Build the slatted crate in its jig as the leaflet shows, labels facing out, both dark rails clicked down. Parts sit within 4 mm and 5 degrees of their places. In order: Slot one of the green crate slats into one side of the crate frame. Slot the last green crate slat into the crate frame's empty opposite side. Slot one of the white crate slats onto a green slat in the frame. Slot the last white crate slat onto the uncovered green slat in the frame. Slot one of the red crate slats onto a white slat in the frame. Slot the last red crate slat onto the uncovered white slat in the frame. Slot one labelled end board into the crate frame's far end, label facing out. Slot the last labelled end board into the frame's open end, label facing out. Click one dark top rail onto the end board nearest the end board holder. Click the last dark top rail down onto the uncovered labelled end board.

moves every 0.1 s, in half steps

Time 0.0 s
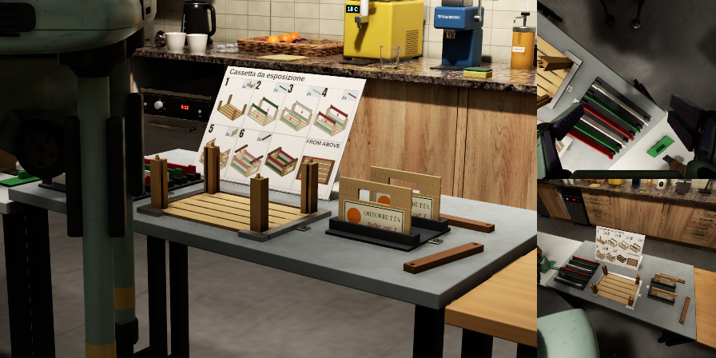C514 R391581729500600500400500497120e327546670

hold
B500502497
B500506488
B500511476
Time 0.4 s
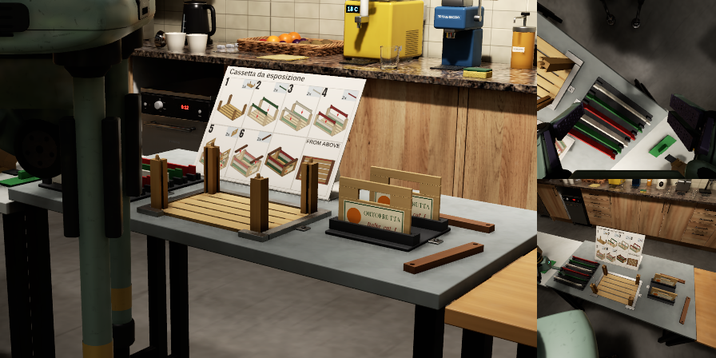C514 R393581729500600500400500500120e327546671

B501517465
B501523454
B502527446
B502530437
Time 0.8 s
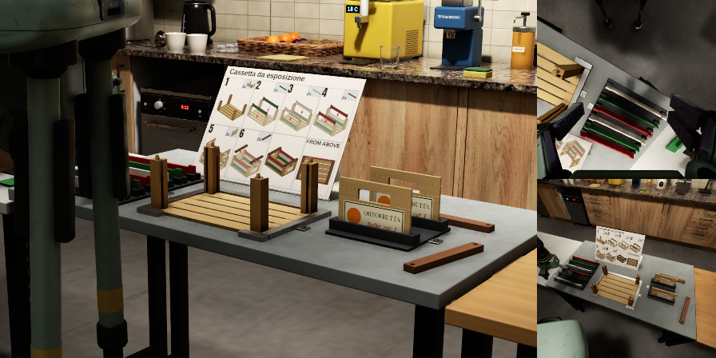C514 R403581730500600500401500515120e330546681

B502532433
B502535428
B503536426
B503535427
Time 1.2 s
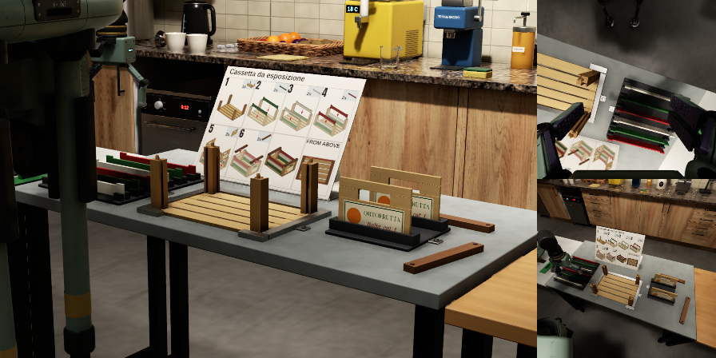C514 R419581729500600500407500536120e337546697

B503534429
B502532433
B502530438
B502526446
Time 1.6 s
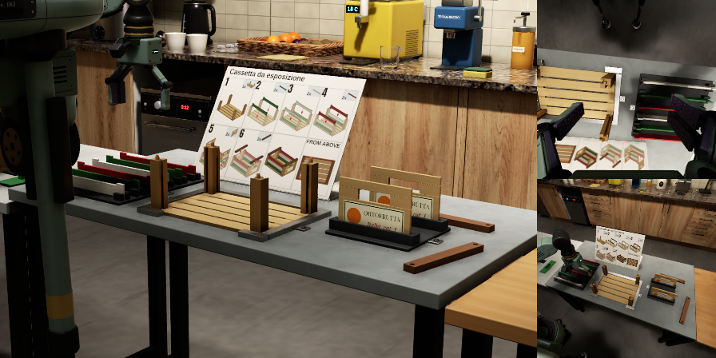C514 R433581724500600500416500554120e347546710

B501522456
B501517466
B500511476
B500505488
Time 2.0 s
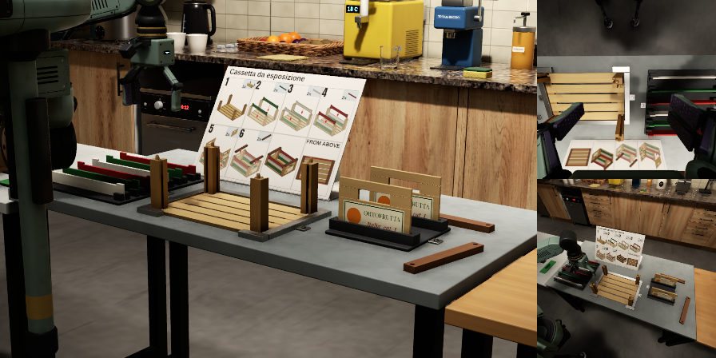C514 R440581721500600500421500562120e353546716

hold
hold
hold
hold
R493502508500492500460
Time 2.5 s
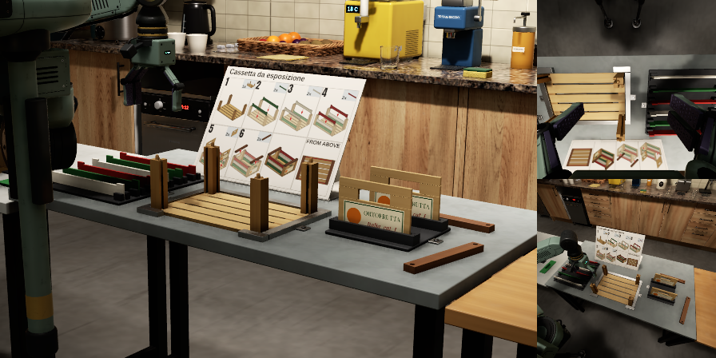C514 R440581721500600500421500562120e353546716

R487506516500484500460
R477508523500474500460
R473510527500468500460
R469510532500464500460
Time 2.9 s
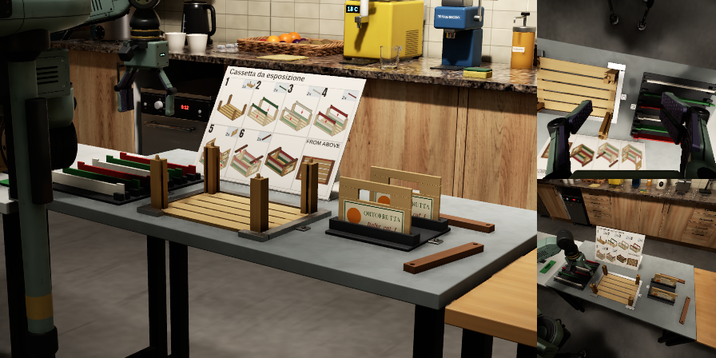C514 R435583727500600500410500543097e349546714

R469512535500462500460
R468512533500464500460
R468512533501462502460e480512491
R469510532501464502460e484522500
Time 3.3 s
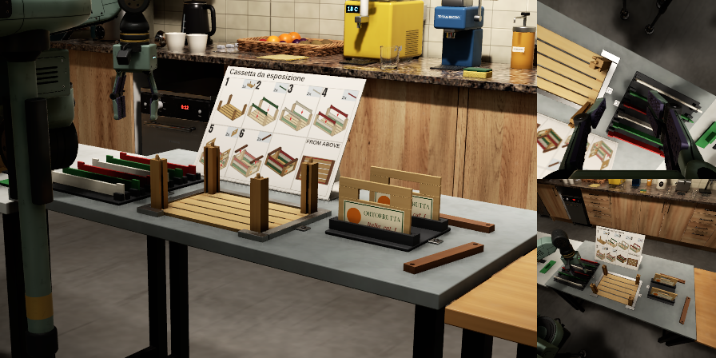C514 R428585734500600500401500516061e344547711

R469512535500462500461
R469512535500462500500
R468510533501462502500
R469510532501464502500
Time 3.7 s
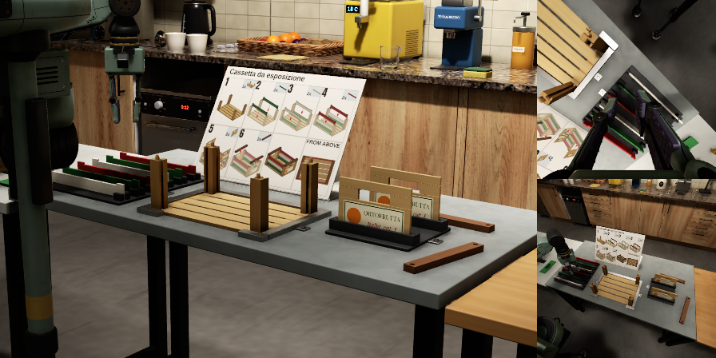C514 R421588742500600500401500487026e341549708

R469512532502464499500
R469512535502462499500
R469512532500464500500
R468512533500464500500
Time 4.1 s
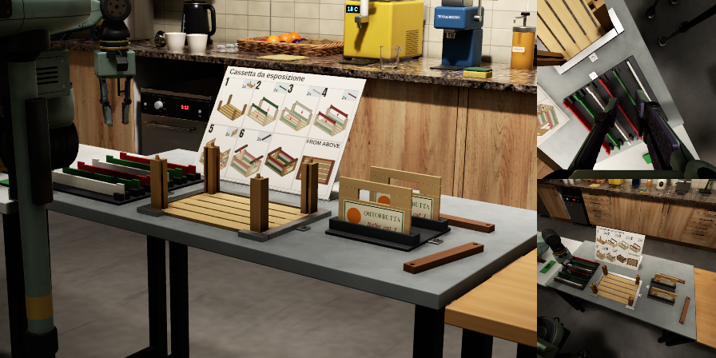C514 R414591749500600500408500460026e338549706

R468512533500462500500
R471510534501462502500
R469512535501462502500e493508498
R468518533500464500500e489528506
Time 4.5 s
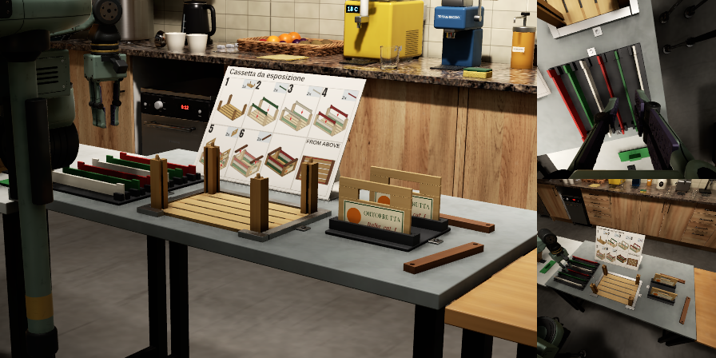C514 R407593757500600500424500436026e336550704

R469532532500464500500e488528504
R474562528501468502500e487530503
R481586521501476502500e484538502
R490592510500488500500e484540502
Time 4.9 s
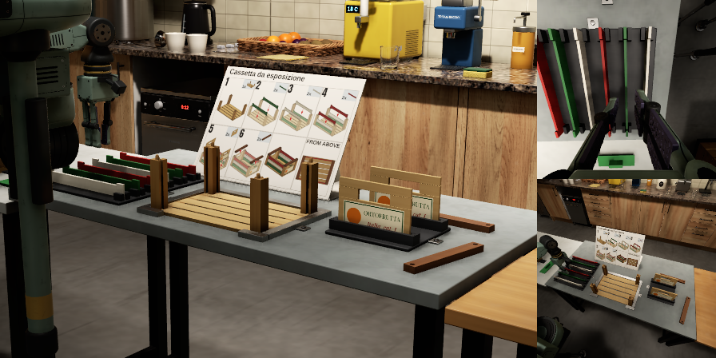C514 R402608762500600499439499421026e333557705

R497584505502496499500
R500560500
R500536500
R500516500
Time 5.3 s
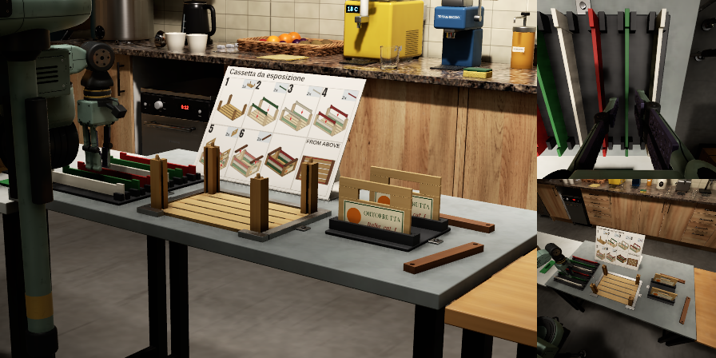C514 R402620762500600500439500420026e331564706

R500504500
hold
hold
R497518500
R497536500
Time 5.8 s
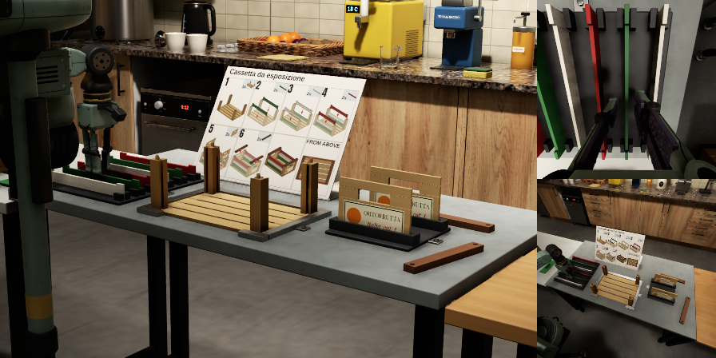C514 R401623762500600500439500420026e331564706

R497540500
R498530501
R500518500
hold
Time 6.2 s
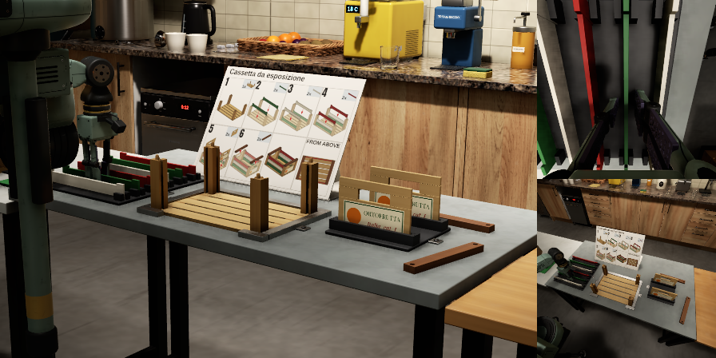C514 R401628762500600500439500420026e330568706

hold
R500498500500500500474
hold
hold
hold
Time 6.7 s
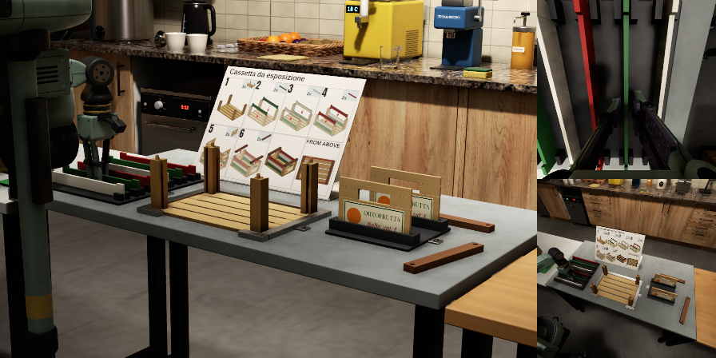C514 R401628762500600500439500420018e330568706

hold
hold
hold
hold
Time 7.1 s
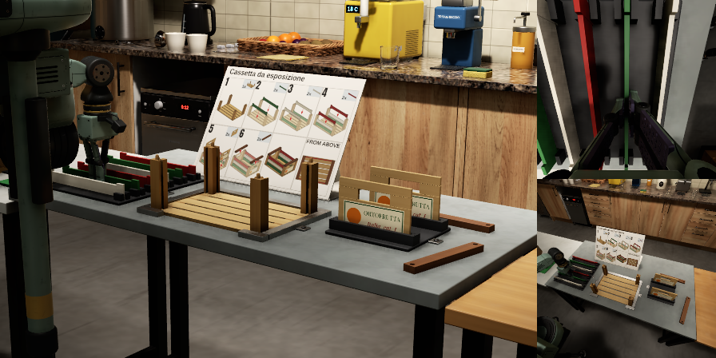C514 R401628762500600500439500420005e330568706

hold
hold
R500480500
R500454500
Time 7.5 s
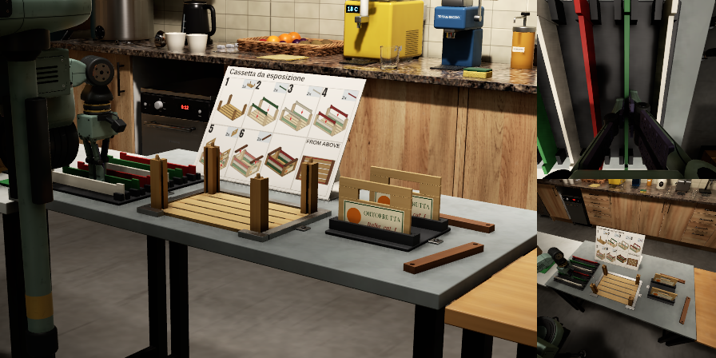C514 R401626762500600500439500420005e330567706

R500428500
R504412499
R518404493
R534406488
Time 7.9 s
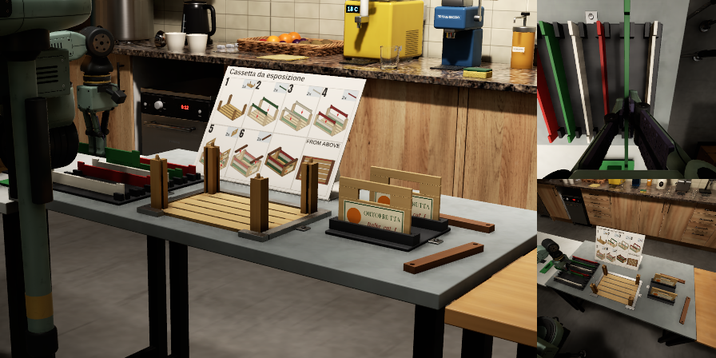C514 R403608762500600500439500420005e332558706

R555418482
R573440475
R587460471
R596478470
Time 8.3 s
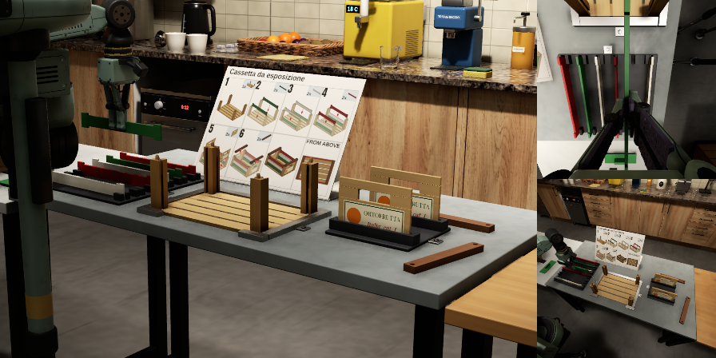C514 R418594757500600500439500420005e342550710

R599492467
R599500467e562496540
R601502466e569512548
R602500467e573506544
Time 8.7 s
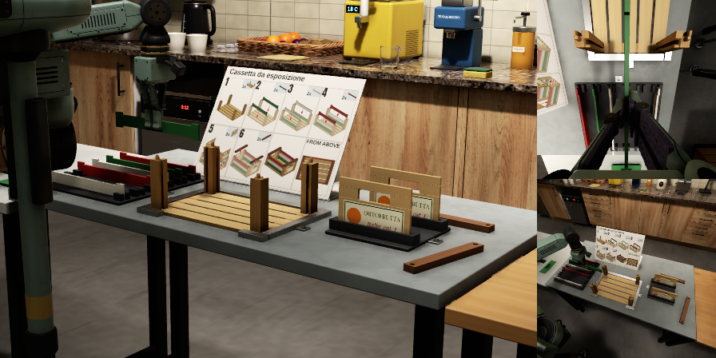C514 R440593749500600500439500420005e356548719

R599500467
R596500467
R599500467
R598500468e588516530
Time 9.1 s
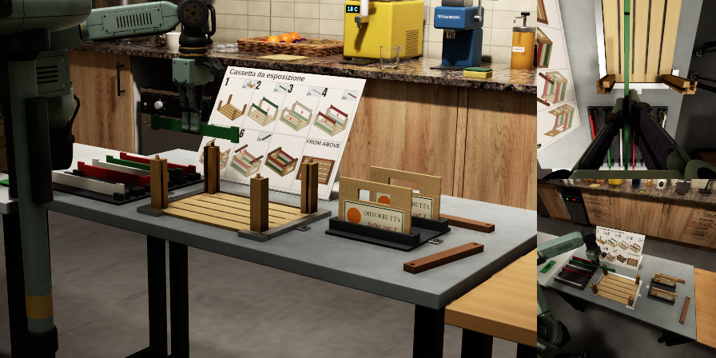C514 R459593743499600500439500420005e374546726

R599500467e594522528
R599500467
R598498466
R589500470
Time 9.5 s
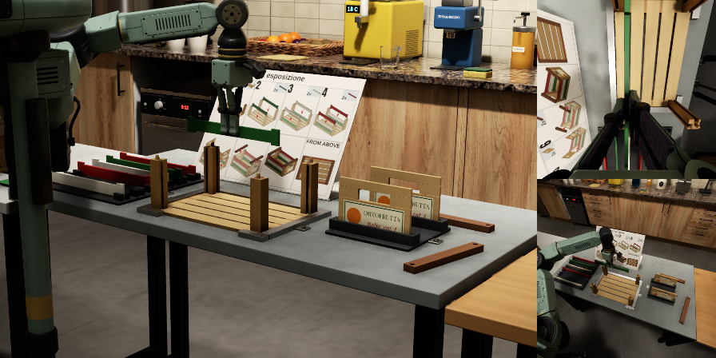C514 R483593735499600500439499420005e395548729

R575506476
R555510482
R528514490
R512518496
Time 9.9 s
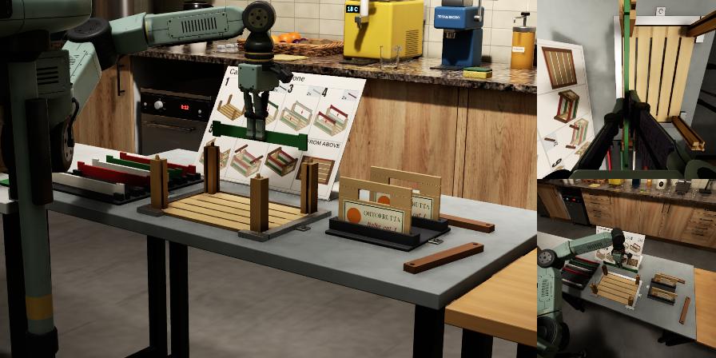C514 R495595731499600500439500420005e407549729

R503514500
hold
hold
hold
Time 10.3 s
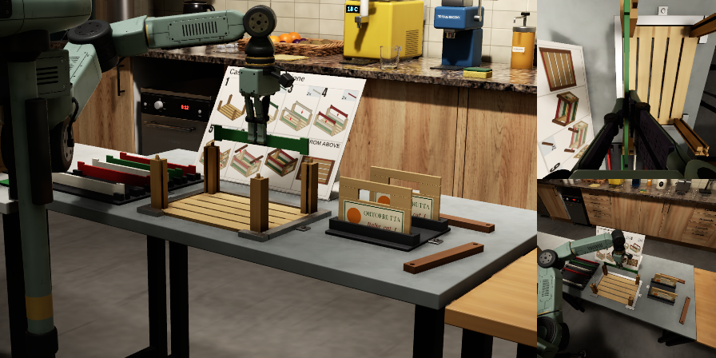C514 R496597731500600500439500420005e407550729

R502510499
R502520499
R502522499
R500520500
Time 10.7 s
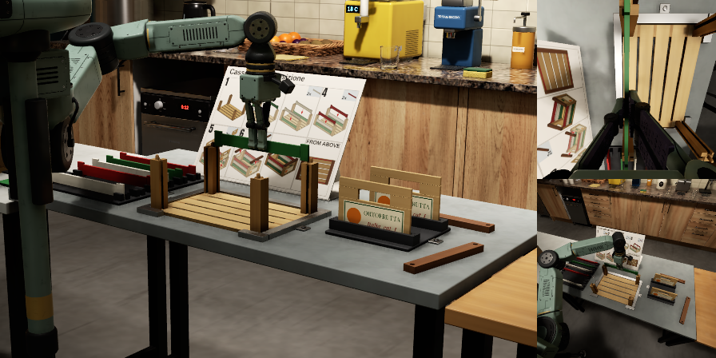C514 R496601730500600500439500420005e407551730

R500524500
R498530501
R500548500
R500562500
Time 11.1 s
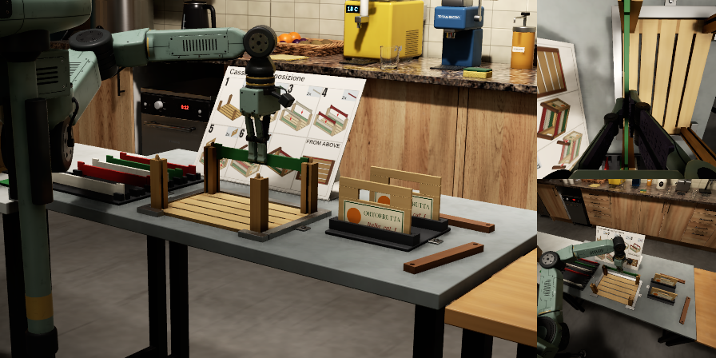C514 R496609730500600500440500420005e406554731

R500572500
R500572500
R500562500
R500550500
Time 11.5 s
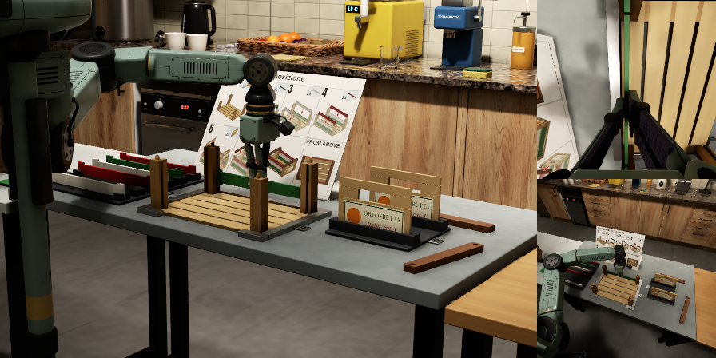C514 R496623730500600500439500420005e406561734

R500534500
R498522501
hold
R500502500
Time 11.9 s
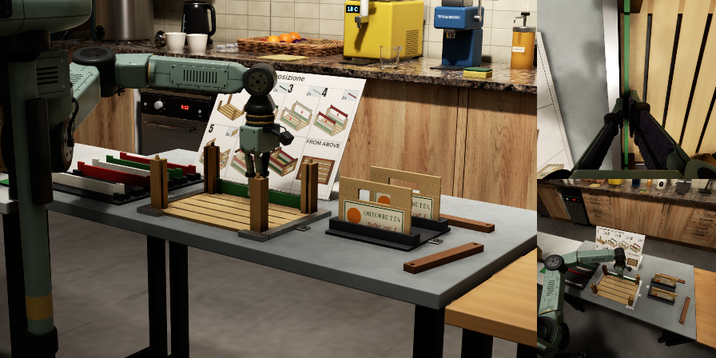C514 R496628730500600500439500420005e406564734

hold
hold
R500500500500500500510
hold
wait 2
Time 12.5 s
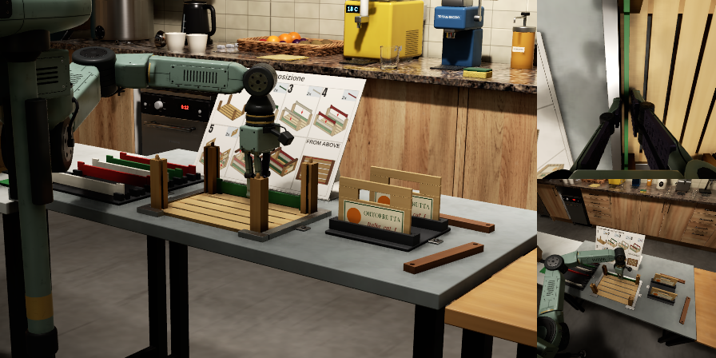C514 R496628730500600500439500420016e406564734

hold
hold
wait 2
R500476500500500500510
R500450500
